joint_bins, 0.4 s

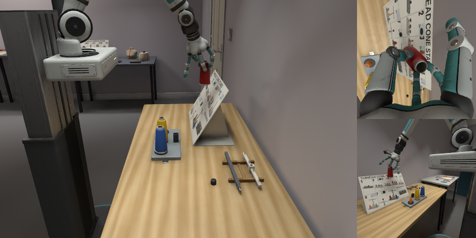R joints -19 21 120 28 16 49, 573 211 335, 35 26 -90, 56 -83 -2, 38, tips 0 -25 147, 90 -29 145, 16 23 146, -16 22 147, -98 -32 141. Torso joints 850. Base. Camera 418 -1050 589, 2 92 -39, 100 -3 -2

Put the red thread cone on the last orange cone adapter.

118 136 165 158 70 152 37 128 128 128 128 128 128 128 128 128 128 128 128 128 128 128 128 128 128 128
